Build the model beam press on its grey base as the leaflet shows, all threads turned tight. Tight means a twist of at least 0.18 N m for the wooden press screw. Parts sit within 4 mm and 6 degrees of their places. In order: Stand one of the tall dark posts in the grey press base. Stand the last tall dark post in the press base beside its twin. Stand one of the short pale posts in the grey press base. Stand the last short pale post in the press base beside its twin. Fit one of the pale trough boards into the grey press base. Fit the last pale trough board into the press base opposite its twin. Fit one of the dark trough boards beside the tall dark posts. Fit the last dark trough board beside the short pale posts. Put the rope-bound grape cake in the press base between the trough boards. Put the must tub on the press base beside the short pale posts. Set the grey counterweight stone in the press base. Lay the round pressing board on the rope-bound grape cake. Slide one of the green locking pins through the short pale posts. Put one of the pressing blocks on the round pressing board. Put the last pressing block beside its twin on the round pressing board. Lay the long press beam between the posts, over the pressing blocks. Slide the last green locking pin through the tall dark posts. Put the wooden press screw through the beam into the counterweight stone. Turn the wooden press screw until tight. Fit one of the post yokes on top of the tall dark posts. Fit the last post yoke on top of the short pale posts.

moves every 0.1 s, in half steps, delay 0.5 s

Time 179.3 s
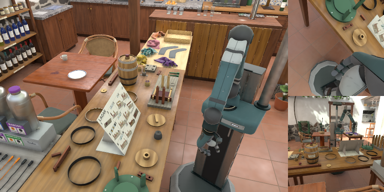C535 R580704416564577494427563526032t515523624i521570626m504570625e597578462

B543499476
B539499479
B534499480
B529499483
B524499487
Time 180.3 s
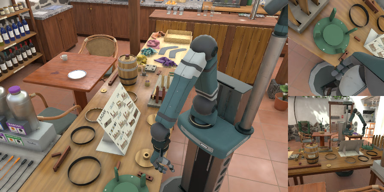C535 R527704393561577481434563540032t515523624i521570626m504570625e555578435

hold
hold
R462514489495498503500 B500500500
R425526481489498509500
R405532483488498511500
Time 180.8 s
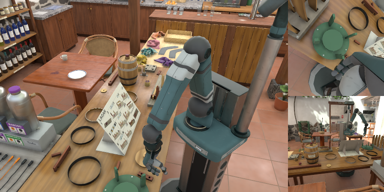C535 R522704391561577480434563541032t515523624i521570626m504570625e552578433

R400532486489496513500
R400532490489496513500
R399530496490496515500
R397530501490496515500
R397528508491498517500
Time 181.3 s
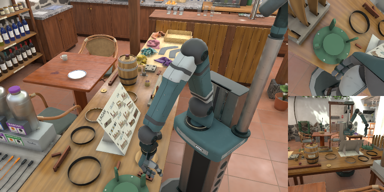C535 R511708388558578477431562537032t515523624i521570626m504570625e544582429

R398528514493498516500
R395526518494496517500
R396526523494496517500
R398526528495498516500
R400524534496498518500
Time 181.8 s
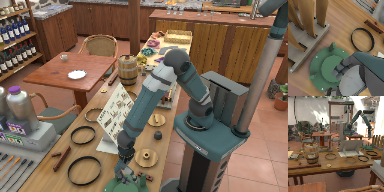C535 R484716386550582473423556529032t515523624i521570626m504570625e528590426

R403522539498498517500
R403522544498498517500
R402522546501498518500
R405520552501498518500
R409518554501498518500
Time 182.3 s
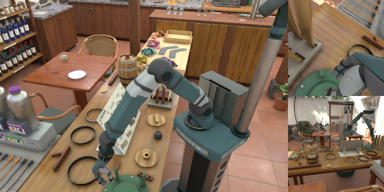C535 R455724391538587470414546524032t515523624i521570626m504570625e514601428

R412518559503498517500
R412518564503498517500
R415518565504498516500
R417518568504500516500
R421516572505500518500
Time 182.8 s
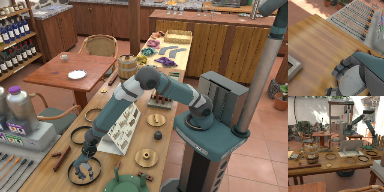C535 R429729403525592470408532522032t515523624i521570626m504570625e503612434

R423516576507500517500
R425514579506500515500
R428516580508500514500
R434520579509500516500
R441528575508500514500
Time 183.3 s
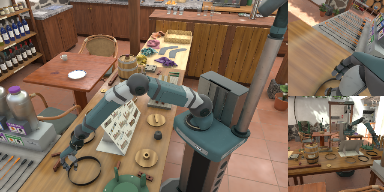C535 R405734420512596474404518522032t515523624i521570626m504570625e494625442

R462540551505500509500
R483548523503500505500
R496532509
R499512503
hold
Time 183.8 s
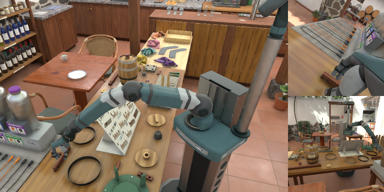C535 R385739441499598481403503522032t515523624i521570626m504570625e488641451

hold
R493512508502500499500
R487526514
R490532510502498499500
R495528503
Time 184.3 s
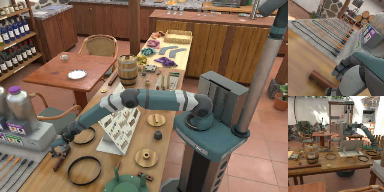C535 R382747446496598483402500522032t515523624i521570626m504570625e487648452

R500522500
R500518500
R500510500
hold
hold
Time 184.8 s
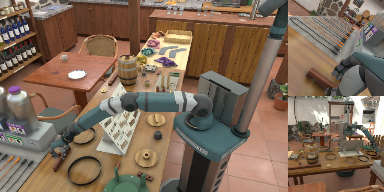C535 R380752448497599484402501521032t515523624i521570626m504570625e486657453

hold
Rt500506500i500494500m500495500
hold
Rt500505500i500494500m500495500
Rt500505500i500494500m500495500
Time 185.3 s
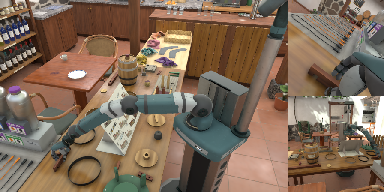C535 R380756448497599485402500521032t515523624i521570626m504570625e486659453

Ri500494500m500495500
Rt500504500i500494500m500495500
Rt500504500i500494500m500495500
Rt500505500i500493500m500495500
Rt500500499i500498499m500495500
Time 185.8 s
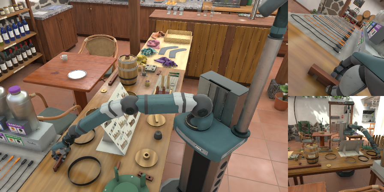C535 R380756448497599485402500521019t515530624i521563626m504564625e486659453

R500500500t500502499i500496498m500499499
Rt501511497i499492497m500498498
Rt502519494i499488496m500496497
R500496500t502523492i499485494m500494497
R499484503t503521492
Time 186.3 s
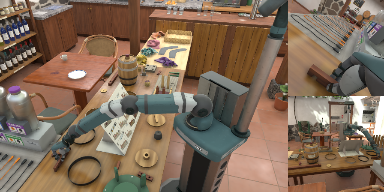C535 R380755448497599485402500521009t515532625i521556627m504557626e486659453

R499472507500502500500
R502464529500504500500t503520493
R504460555500508500500
R505462582500512500500
R509464596500514500500
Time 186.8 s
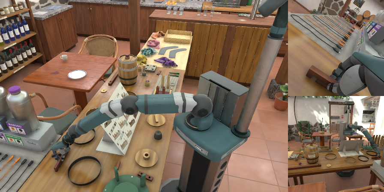C535 R380754448497599485402500521007t514534624i522555626m504557625e486658453

R513466603500516500500
R515468604500516500500
R520468604500516500500
R523468604500516500500
R527468604500516500500
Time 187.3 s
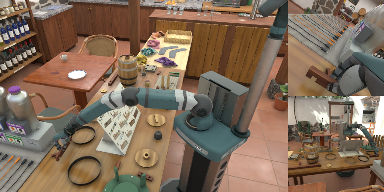C535 R381744465495599485405500530007t515534624i522555626m504557625e487648461

R528468602502514499500
R532466601502514499500
R535468602499516498500
R538466600500516500500
R541468596500516500500
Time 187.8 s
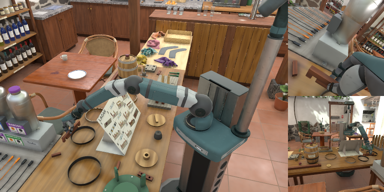C535 R386736492493599485410500544007t515534624i522555626m504557625e491639473

R542468594500516500500
R542470591500514500500
R540474578500512500500
R532480560500510500500
R519488533t504521492
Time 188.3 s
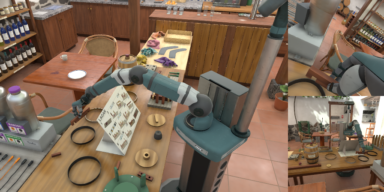C535 R396727519491599487418500557007t515534624i522555626m504557625e497631484

hold
hold
R501500502
hold
R500500500500500500500
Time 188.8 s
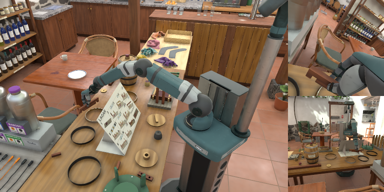C535 R404721537489599488424500565007t515534624i522555626m504557625e502627490

B501500497
B504500488
B508500475
R501500502 B512500463
B516499452
B520499442
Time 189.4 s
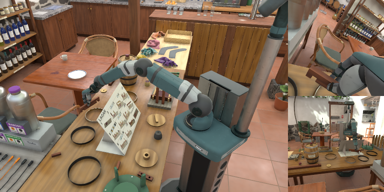C535 R404721537489599488424500565007t515534624i522555626m504557625e502627491

R498500501 B522499434
R498500501 B524499430
B525498426
B525498425
R501500501 B524498427
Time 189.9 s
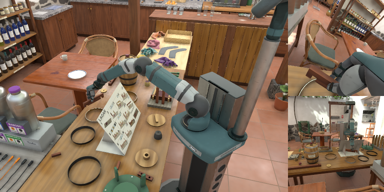C535 R411721557488599489433500575007t515534624i522555626m504557625e502627499

B523498432
B521499437
B519499445
R499498497 B515499454
B512499464
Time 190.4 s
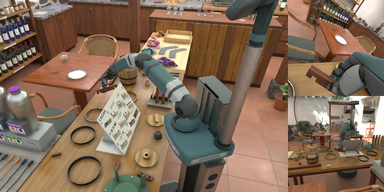C535 R432721594486599493456500590007t515534624i522555626m504557625e503627514

B507499478
R500500500 B503500491
R498500499
hold
hold
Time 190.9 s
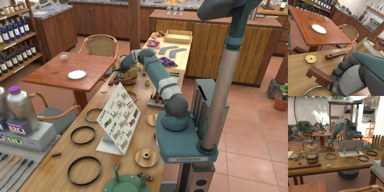C535 R455721618485599496476500597007t515534624i522555626m504557625e507627524

hold
R536502513500506500500
R571504526500512500500
R589504532500514500500
R594504530500514500500
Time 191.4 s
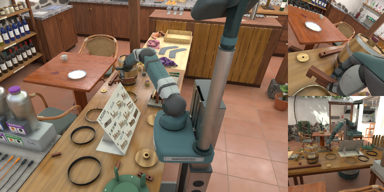C535 R457721621484599497479500598007t515534624i522555626m504557625e507627525

R596506526500516500500
R598506525500516500500
R601504524500516500500
R600506521500514500500
R600506517500514500500
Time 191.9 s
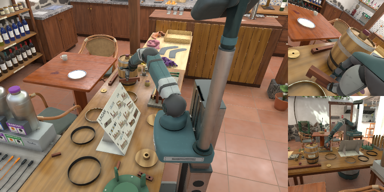C535 R472722626484599498487500599007t515534624i522555626m504557625e514626527

R601506513500516500500
R602504511500516500500
R602506507500514500500
R601508504498514499500
R600508501498514499500
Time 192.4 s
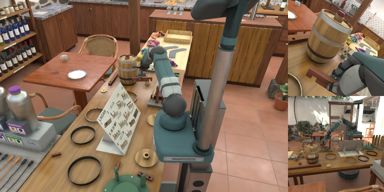C535 R498724632484599500502500600007t515534624i522555626m504557625e526626530

R598514499500514500500
R590522497500514500500
R558536497500508500500
R524542499
R507530499
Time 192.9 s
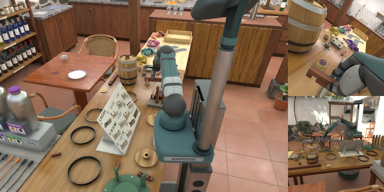C535 R525725635484599502516501599007t515534624i522555626m504557625e537625531

R503510499
R503500499500500500500
hold
R500496500
R496476498
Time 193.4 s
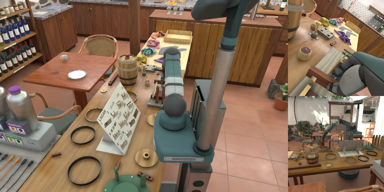C535 R541734634485599503524501597007t515534624i522555626m504557625e543630533

R488454497t505521492i498485493m501493497
R459448493502494501500
R429456487500488500500
R414466483500486500500
R415474481502486501500
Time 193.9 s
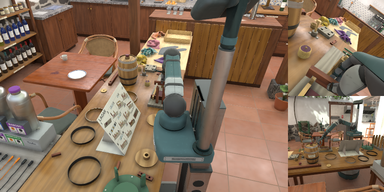C535 R541733634485599503524501597007t515534624i522555626m504557625e543629532

R429480483502488501500
R445484485500492500500
R466490492500494500500
hold
hold
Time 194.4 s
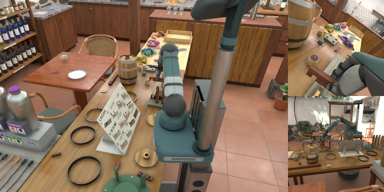C535 R525722631484599503516500599007t516534624i522555626m505557625e535619528

hold
B502500495
B508500481
B516499463
R500500500 B521499449
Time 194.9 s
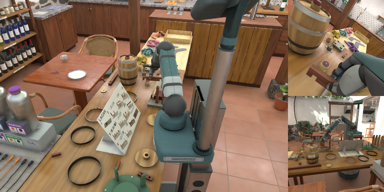C535 R516719629484599503510499599007t516534624i522555626m505557625e532617526

B523499446
B521499451
B516499463
B507500482
Rt503521492i498485494m500494497
